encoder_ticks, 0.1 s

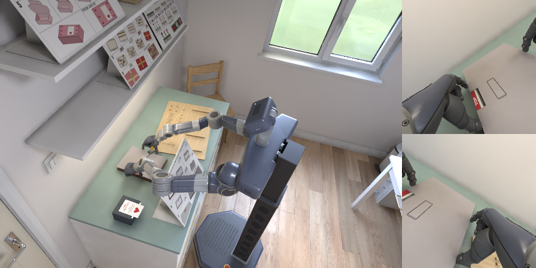R joints -3 76 -97 31 74 -38 35, 705 34 41, -1 12 -99, 98 20 1, 57, tips 13 -2 124, 14 96 125, 6 43 74, -10 40 66, -21 39 60. L joints 33 88 -123 65 66 -31 70, 664 237 41, 3 -11 -99, -98 -20 -1, 57, tips 13 3 124, 14 -96 125, 6 -43 74, -10 -40 66, -21 -39 59. Torso joints 578. Base. Camera -104 936 1422, 31 -64 -70, -85 -52 9
2009,2910,941,2399,2887,1620,2445,57,13,-2,124,14,96,125,6,43,74,-10,40,66,-21,39,60,2428,3053,650,2785,2796,1692,2842,57,13,3,124,14,-96,125,6,-43,74,-10,-40,66,-21,-39,59,578,0,0,2048

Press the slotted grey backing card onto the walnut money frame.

2015,2912,936,2417,2879,1619,2461,58,15,-3,125,15,96,125,6,43,74,-10,40,65,-21,39,59,2431,3054,651,2795,2788,1690,2853,57,15,2,124,15,-96,125,6,-44,74,-10,-41,66,-21,-40,59,578,0,0,2048
